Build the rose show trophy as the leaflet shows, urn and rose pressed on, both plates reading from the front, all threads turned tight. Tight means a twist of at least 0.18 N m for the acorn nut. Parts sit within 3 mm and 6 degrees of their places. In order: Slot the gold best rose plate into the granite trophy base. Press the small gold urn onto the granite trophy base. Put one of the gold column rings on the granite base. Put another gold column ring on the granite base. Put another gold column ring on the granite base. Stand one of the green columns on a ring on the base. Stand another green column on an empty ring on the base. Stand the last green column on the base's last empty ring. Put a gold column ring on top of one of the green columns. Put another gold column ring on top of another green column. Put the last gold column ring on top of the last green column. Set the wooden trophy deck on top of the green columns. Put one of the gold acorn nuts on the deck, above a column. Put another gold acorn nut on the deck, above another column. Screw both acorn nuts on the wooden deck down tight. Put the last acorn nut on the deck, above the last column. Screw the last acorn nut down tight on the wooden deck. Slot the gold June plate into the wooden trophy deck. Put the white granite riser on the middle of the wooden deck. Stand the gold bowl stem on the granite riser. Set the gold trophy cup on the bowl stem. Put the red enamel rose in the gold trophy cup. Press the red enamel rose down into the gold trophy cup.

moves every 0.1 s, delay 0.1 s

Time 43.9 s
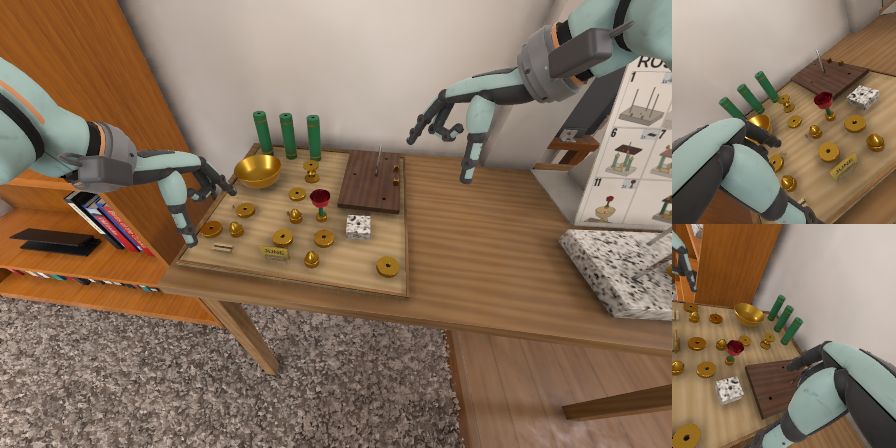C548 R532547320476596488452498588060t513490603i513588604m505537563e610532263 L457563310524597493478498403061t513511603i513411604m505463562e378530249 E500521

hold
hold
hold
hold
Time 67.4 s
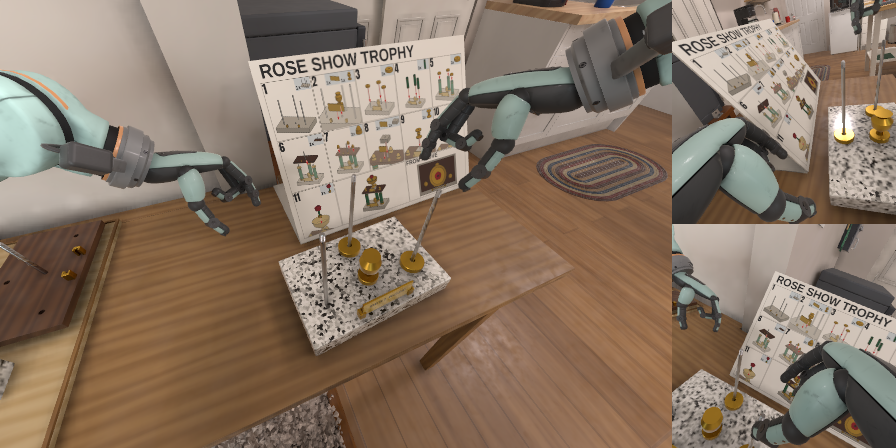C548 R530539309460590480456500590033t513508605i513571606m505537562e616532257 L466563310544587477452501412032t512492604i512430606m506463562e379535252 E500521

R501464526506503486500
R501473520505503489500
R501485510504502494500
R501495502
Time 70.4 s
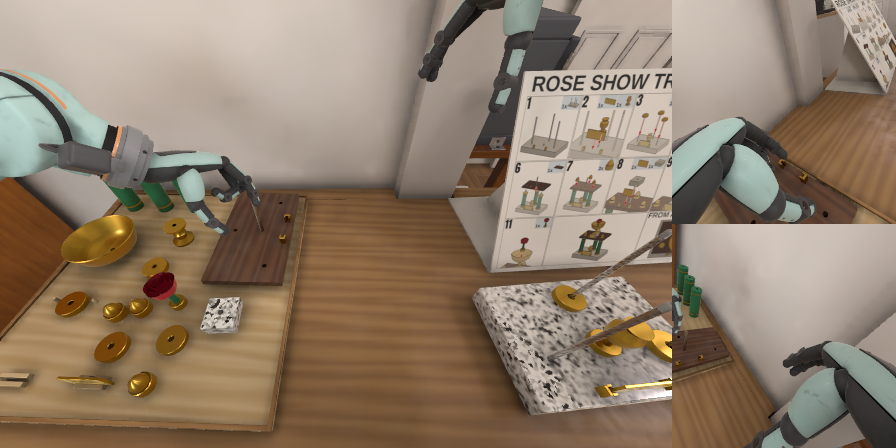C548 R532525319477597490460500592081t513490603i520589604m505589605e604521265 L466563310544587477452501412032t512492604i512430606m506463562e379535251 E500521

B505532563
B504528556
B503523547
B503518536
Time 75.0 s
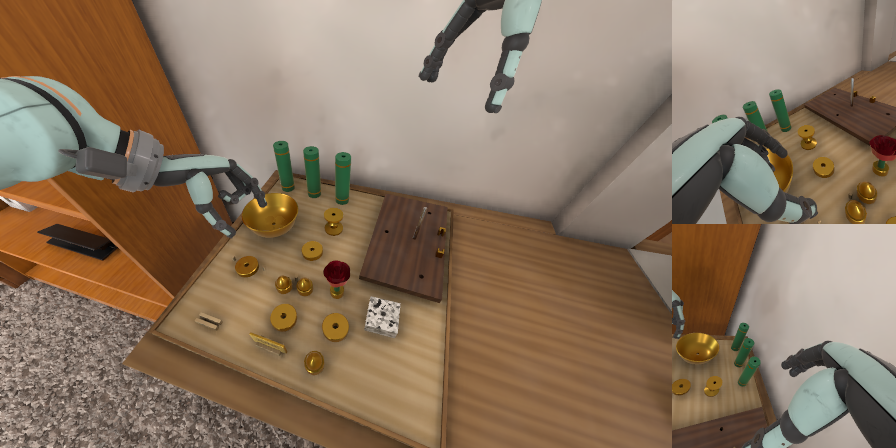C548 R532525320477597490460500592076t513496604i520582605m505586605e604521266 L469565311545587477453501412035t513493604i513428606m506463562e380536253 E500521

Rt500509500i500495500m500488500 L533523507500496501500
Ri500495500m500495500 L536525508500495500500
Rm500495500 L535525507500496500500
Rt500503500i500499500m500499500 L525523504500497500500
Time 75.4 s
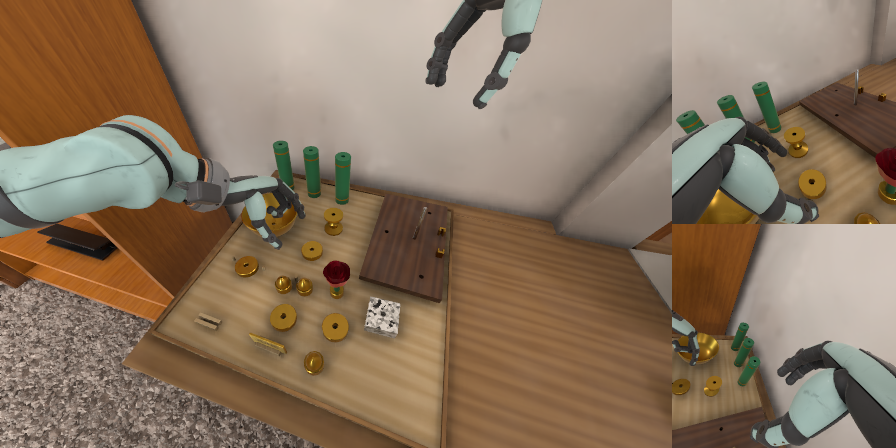C548 R532525320477597490460500592053t513508605i520572605m505574605e603521266 L483576314545586479458500409037t513495604i513427606m506463562e387541263 E500521

Rt500508499i500498500m500497499 L514519502
Rt500501500m500499500 L505510500501499500500
Rt500498500i500499500m500498500
hold
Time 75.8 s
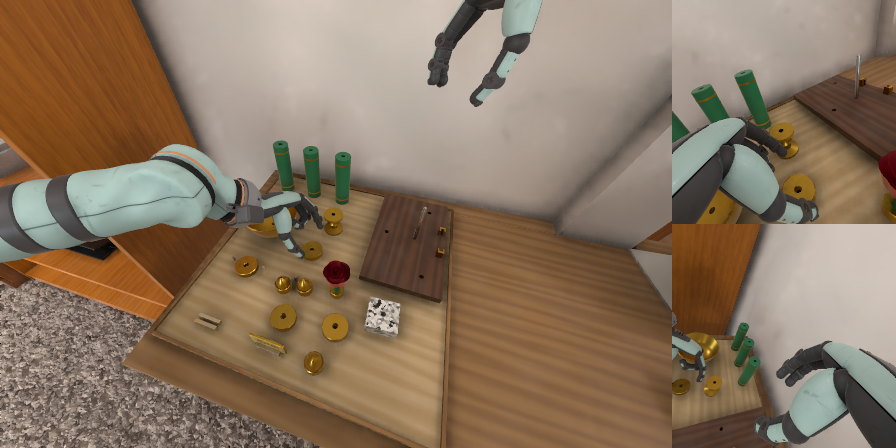C548 R532525319477597490460500592046t513512604i520570605m505571605e603521266 L489583315546587480460500408037t513495604i513427606m506463562e393546268 E500521

hold
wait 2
R499499499
hold
R499498499
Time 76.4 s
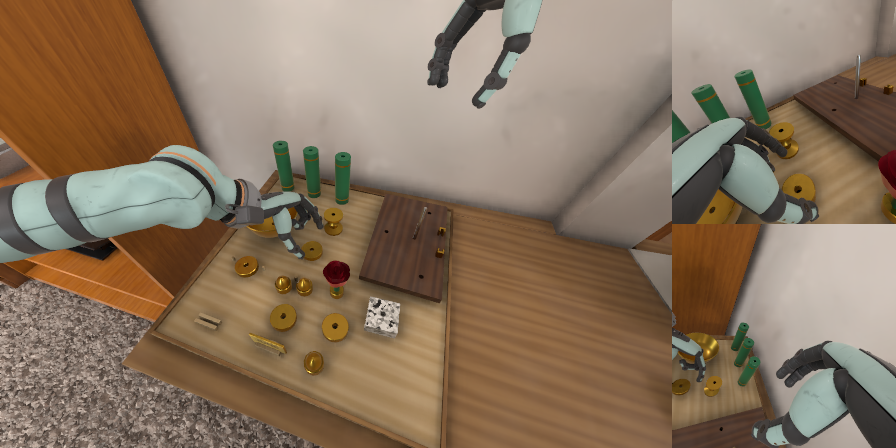C548 R532525320477597490460500592049t513509604i520570605m505570605e603521266 L488583315546587480460500408037t513495604i513427606m506463562e393546268 E500521

hold
hold
R493506505501500498500 L500506499t500497500i499501500
R486513512501501497500 L500513499t500495500i499503500
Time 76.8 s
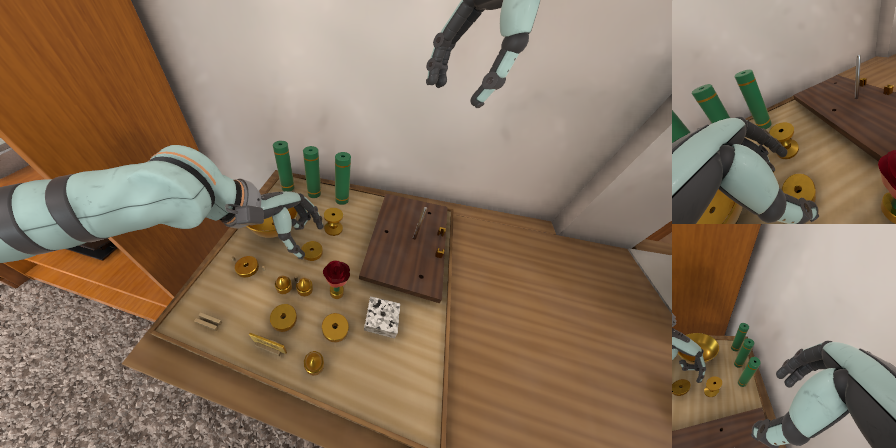C548 R531525320477597490460500592049t513509604i520570605m505570605e603521266 L488583315546587480460500408037t513495604i513427606m506463562e393546268 E500521

R479520520502501496500 L500516499t500495500
R475525525503501494500 L500515499t500496500i500503500
R473527526503501493500 L500508499t500496500i500503500
R472527526504501494500 Lt500496500i500503500
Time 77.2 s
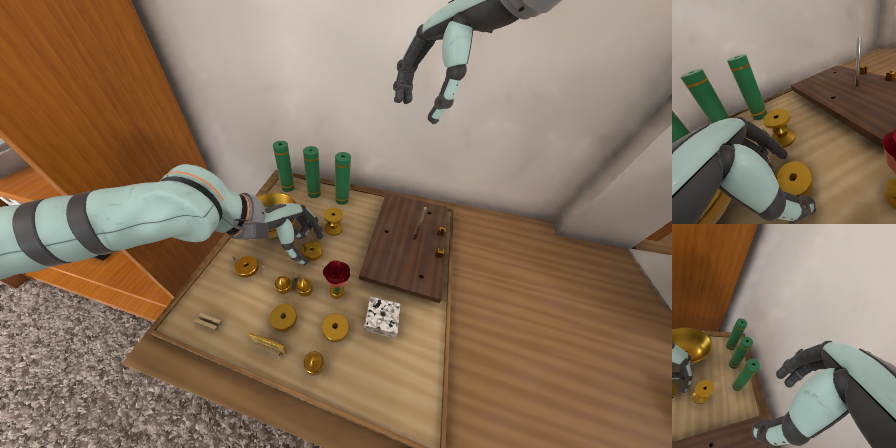C548 R523535328483598492461501592049t513509604i520570605m505570605e595524273 L489590315546587480460500408031t513490604i512430606m506463562e393550268 E500521

R472528526504501494500 Li500504500
R473528527504501494500 Lt499496500
R473528527504501494500 Lt499496500
R474527525504501494500 Lt499496500i500505500
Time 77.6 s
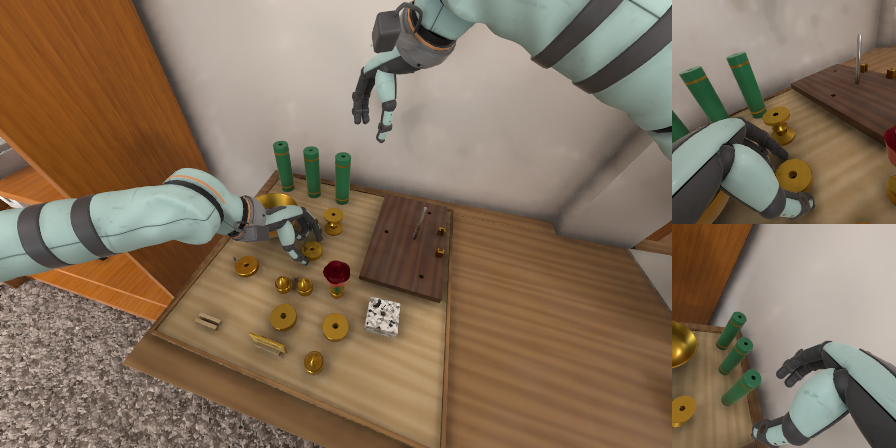C548 R511547341493600496463501593049t513509604i520570605m505570605e581529281 L489590315546587480460500408027t513488605i513431606m506463562e393550268 E500521

R482524517503501495500 Lt499496500
R490520509 Lt499496500
R496511504502501499500 Lt499496500i500506500
Lt499495500i500507500
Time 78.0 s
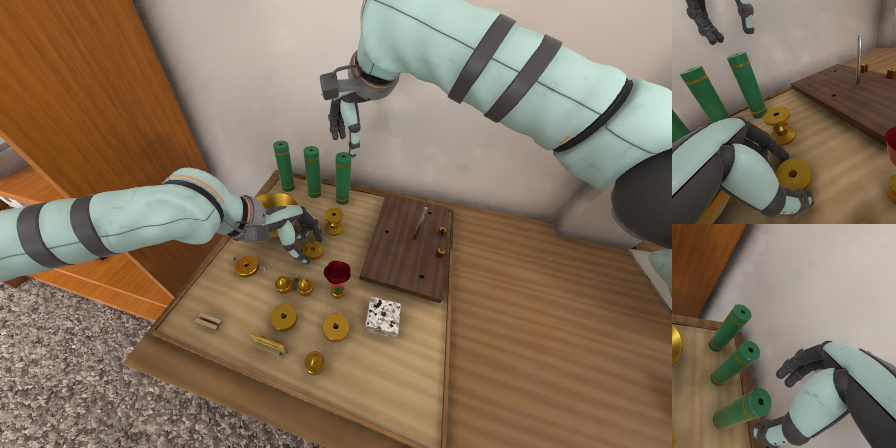C548 R503559349500600499464501593049t513509604i520570605m505570605e570533284 L489590315546587480460500408024t514485605i513434606m506463562e393550268 E500521

Lt499495500i500507500
L501499498t499497499i500505499
L500490498t500492498i501509498m500500499
L498480497500501500500t500487497i501514497m500500497
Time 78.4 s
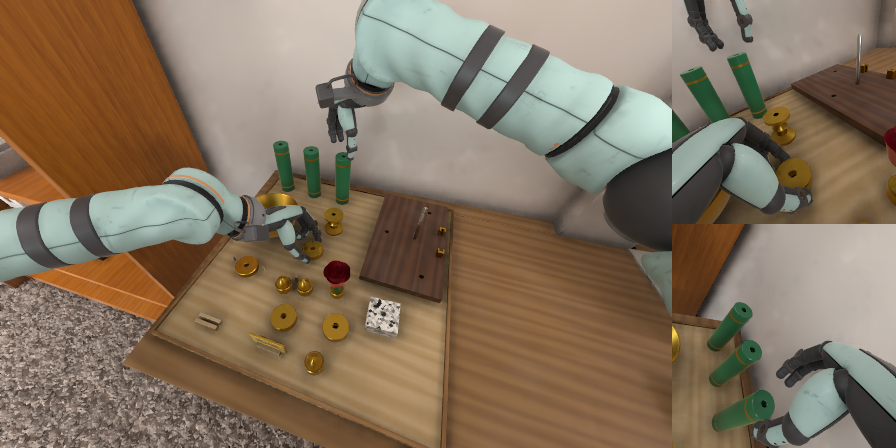C548 R503560350500600500464500593049t513509604i520570605m505570605e569534285 L489590315546587480460500408020t513483605i513437606m506463562e393550268 E500521

L489472490500505500500t501489498i501510498
L480469483500510500500t501494499i501506499m500500497
L475469480500512500500t501492499i501508499m500500497
L473469479500513500500t501491498i501509498
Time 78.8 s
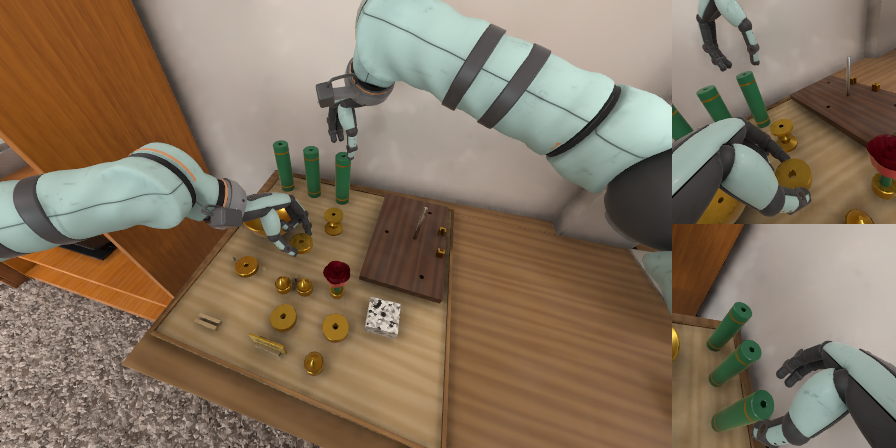C548 R503560350500600500464500593049t513509604i520570605m505570605e569534284 L484580311544587477454500411019t513483604i513438606m506463559e388544264 E500521

L473470480499513500500t501489498i501511498m500500497
L475471480499513500500t501488497i501512497
L480476483500511500500t501487497i501513497m500500498
L485482487500509500500t501486497i501514497m500500498
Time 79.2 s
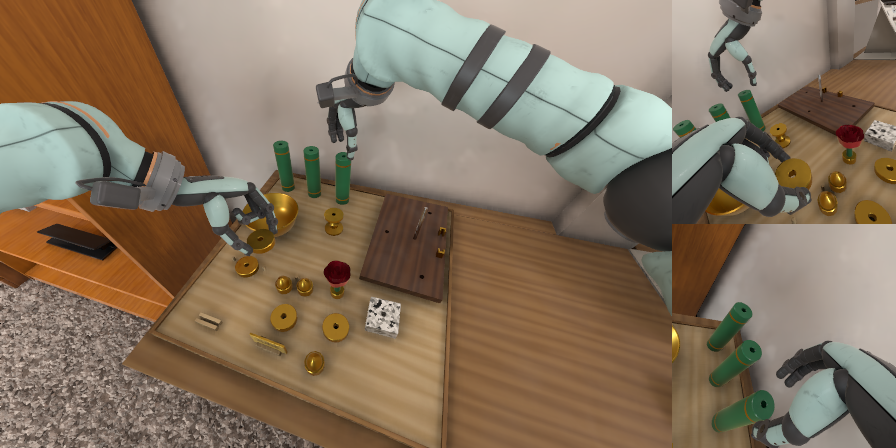C548 R503560350500600500464500593049t513509604i520570605m505570605e569534285 L472567302539587469438500422019t513482604i513438605m506463556e381538254 E500521

L492489493i502514497
Lm500499498
Lt501488498i502512498
Lt501493499i501507499
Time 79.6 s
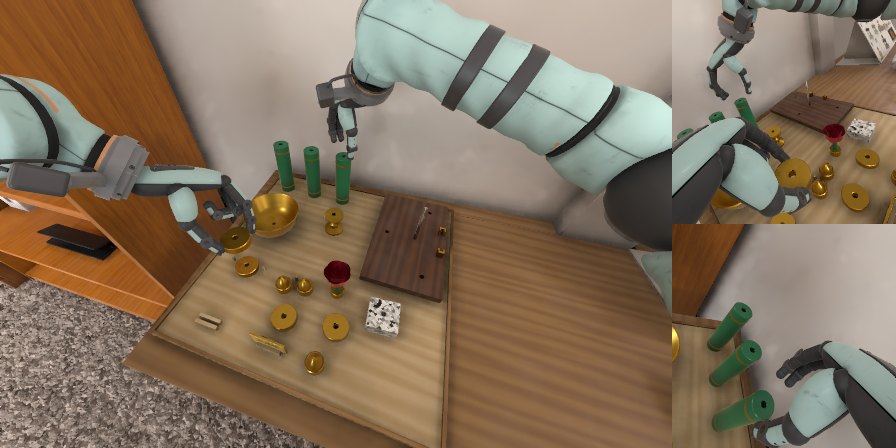C548 R503560350500600500464500593049t513509604i520570605m505570605e569534285 L467563299537587466432501427019t513482604i513439605m506463554e379536251 E500521

R501498498 Lt501494499i500506499
Lm500500501
R501503499t500505500i500495500m500495500
R501511499 Lm500500502
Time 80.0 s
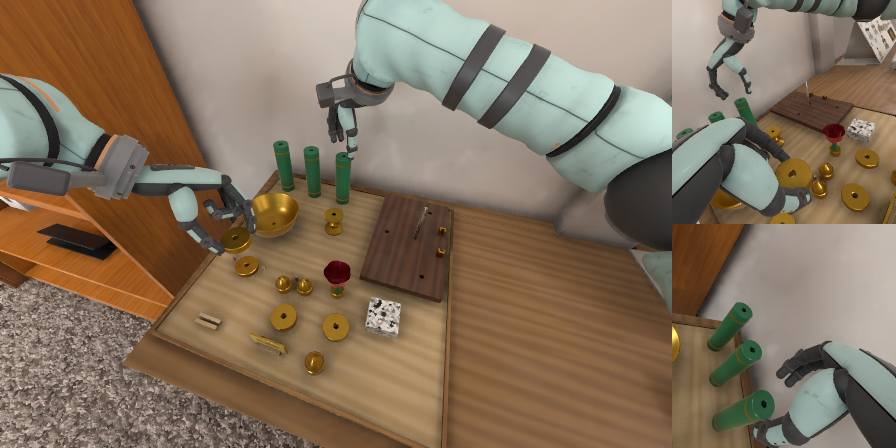C548 R503560350500600500464500593049t513509604i520570605m505570605e569534285 L467563299537587466432500427020t513483604i512438605m506462553e379536251 E500521

R501516499t500505500i500495500m500495500
R501516499t500504500i500495500m500495500
R501512498500499501500t500504500i500495500m500495500
R501505498t500504500i500495500m500495500
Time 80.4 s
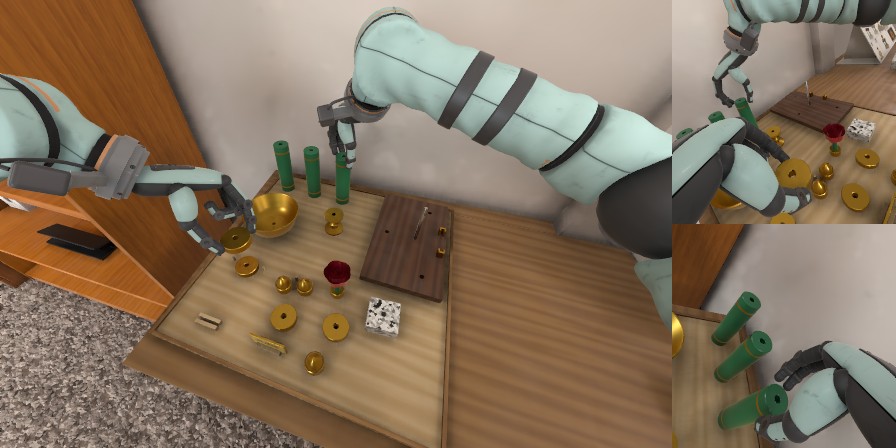C548 R503567350500600500464500593038t513514604i520564605m505564605e570537285 L467563299537587466432500427020t513483604i512438605m506462555e379536251 E500521

Rt500504500i500495500m500495500
Rt500504500i500495500m500495500
Rt500504500i500495500m500495500
Rt500504500i500495500m500495500
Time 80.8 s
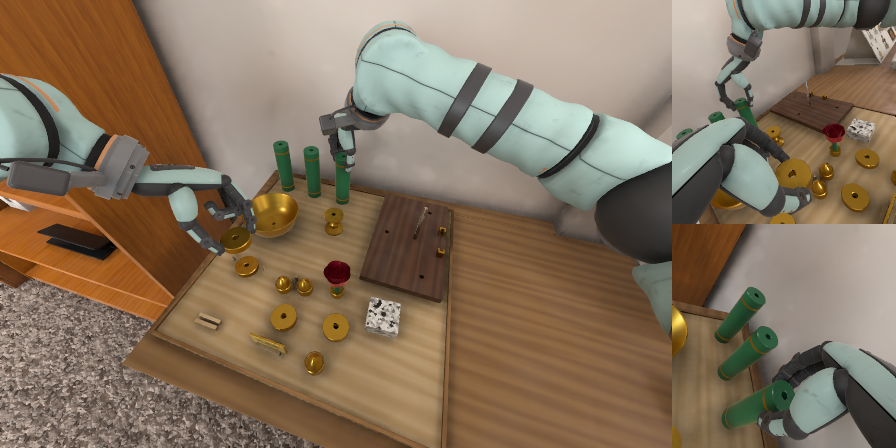C548 R503568350500600500464500593027t513518605i520558605m505558605e571539285 L467563299537587466432500427020t513483604i512438605m506462555e379536251 E500521

R501498499t500501500i500499500m501500500
Rt500507499i500498499m500498499
R501492498t501514496i499495498m500495497
R502480498t501517495i499493498m500492497
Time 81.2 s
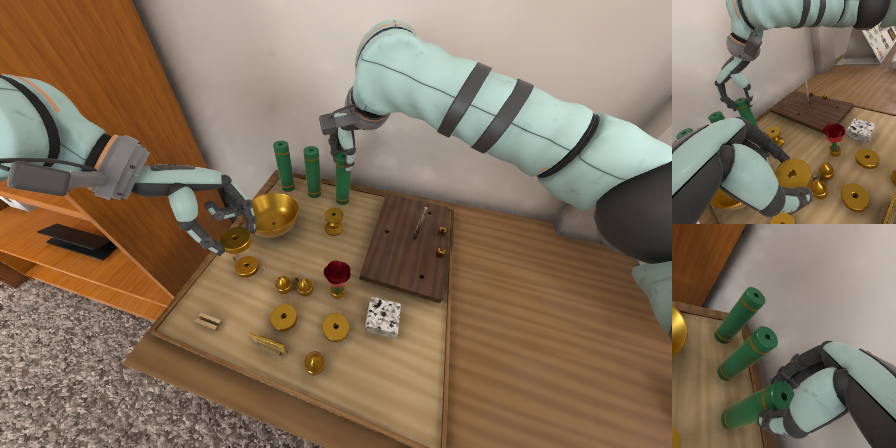C548 R503568350500600500464500593025t513519605i520556605m505556605e571539285 L467563299537587466432500427020t513483604i512438605m506462555e379536251 E500521

R508470494
R518464486500499500500i499491498m500491497
R526462481500497500500t501515496
R530461479500497500500m499491497
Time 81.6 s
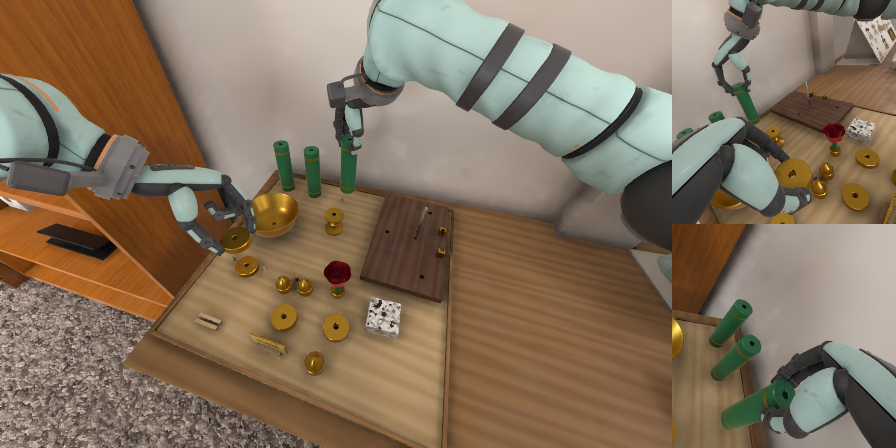C548 R507557347500600500463500593022t513521604i520555605m506556605e575533283 L467563299537587466432500427020t513483604i512438605m506462555e379536251 E500521

R530462478500497500500
R530462478499497500500
R530463478499497500500
R530463478499497499500
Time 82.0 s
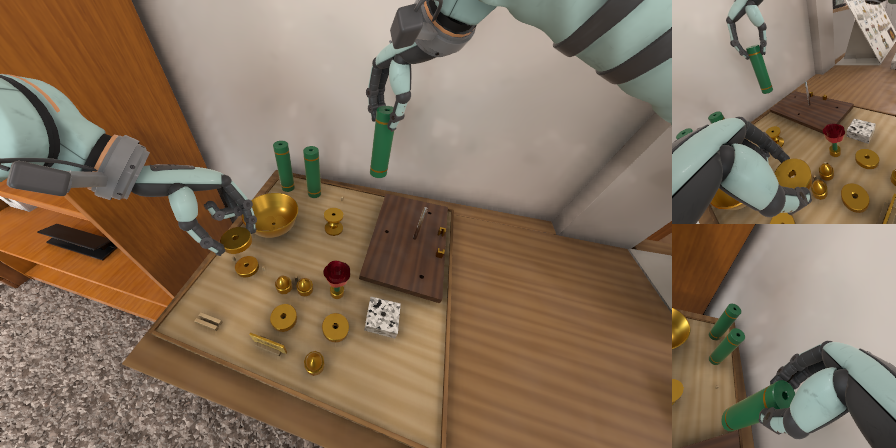C548 R519541338499600501459499591022t513521604i520554605m505555605e586526278 L467563299537587466432500427020t513483604i512438605m506462555e379536251 E500521

R527466481499497499500
R522472484
R514482489500499500500
R506491495500499500500
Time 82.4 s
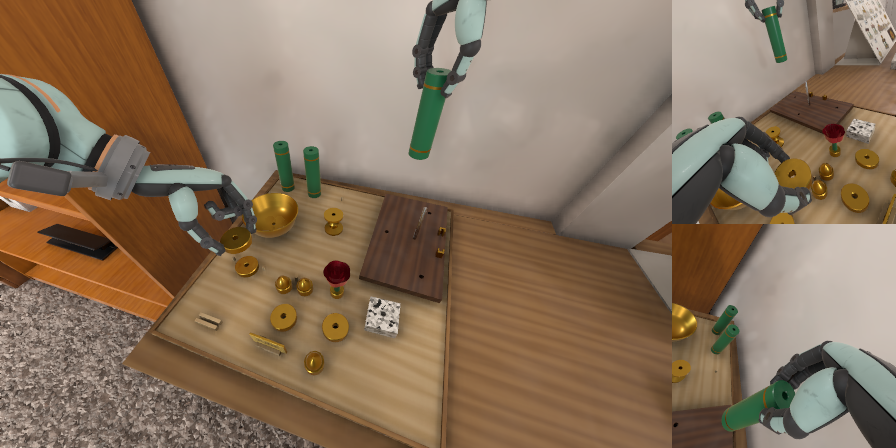C548 R531527330500600500455500589022t513521604i520554605m505555605e594519272 L467563299537587466432500427020t513483604i512438605m506462555e378537251 E500521

hold
hold
hold
L500498498 B499497497
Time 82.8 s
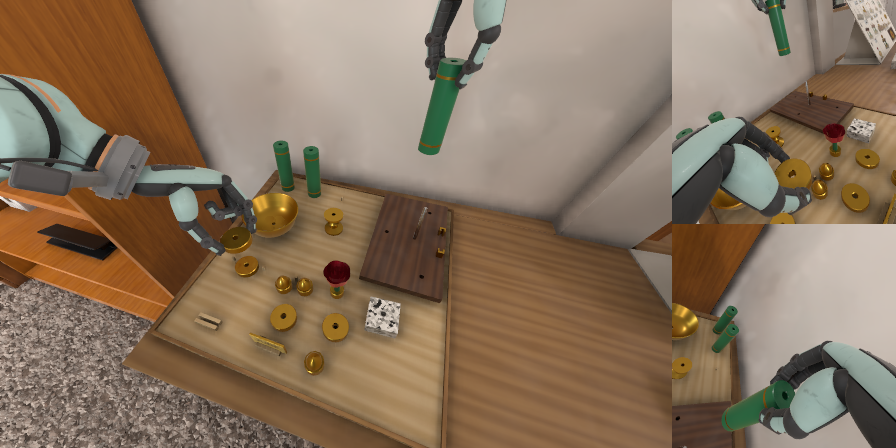C548 R532525329500600500454500589022t513521604i520554605m505555605e595519271 L467563299537587466432500427020t513483604i512438605m506462555e379536251 E500521

B496490487
B492479473
B487468459
B482459447
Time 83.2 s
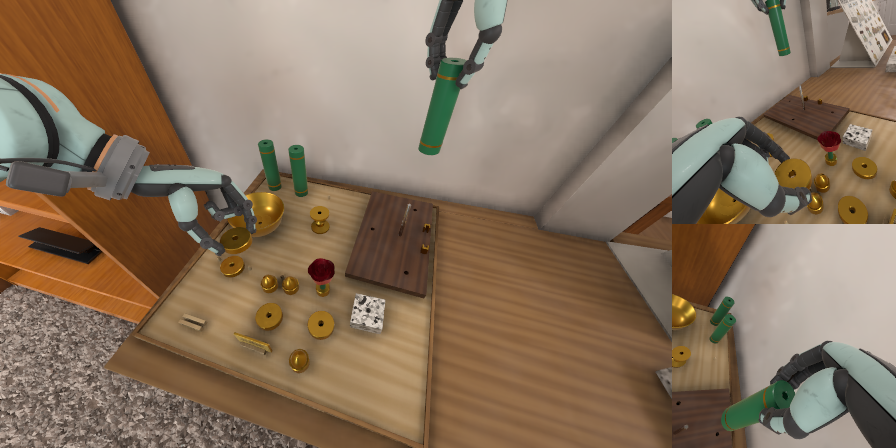C548 R533525329501600500455500589022t513521604i520554605m505555605e597518270 L468563299537586466432501427020t513483604i512438605m506462555e381536250 E500521

B479452438
B478448433
B476446429
B476446429
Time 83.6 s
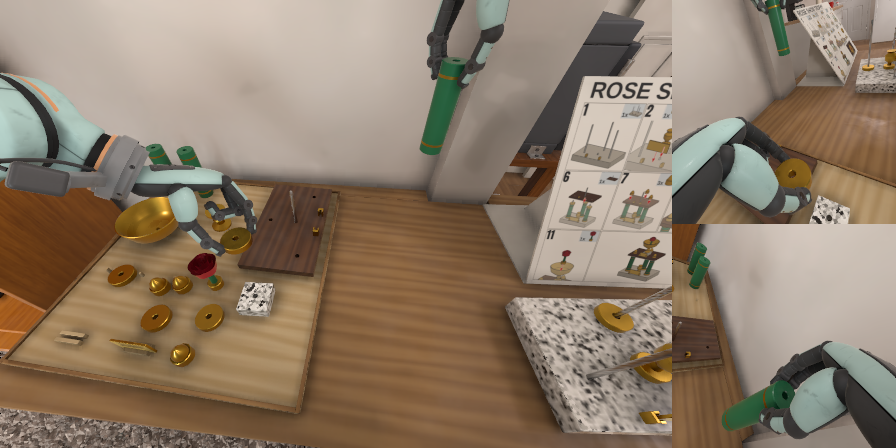C548 R532525329500600500455500589022t513521604i520554605m505555605e595518270 L467563299537587466432500427020t513483604i512438605m506462555e378536251 E500521

B478449433
B480454440
B483461449
B487470461
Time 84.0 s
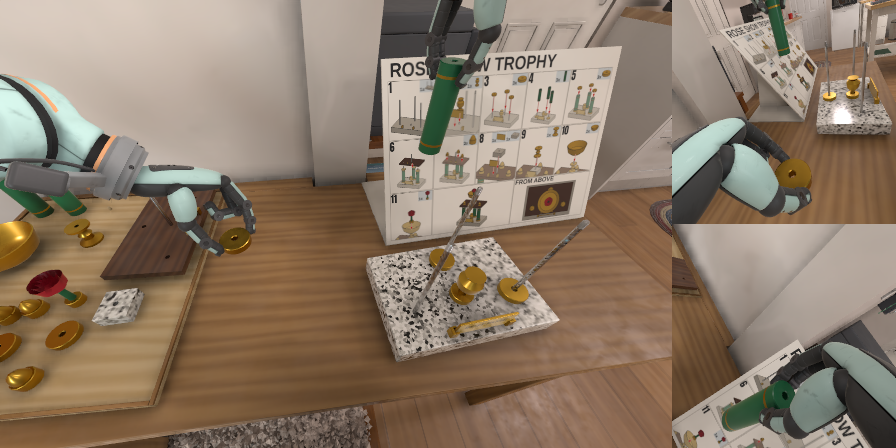C548 R532525329499600500454500589022t513521604i520554605m505555605e594518271 L467563299536587466432500427020t513483604i512438605m506462555e377536251 E500521

B492480474
B497491489
hold
hold
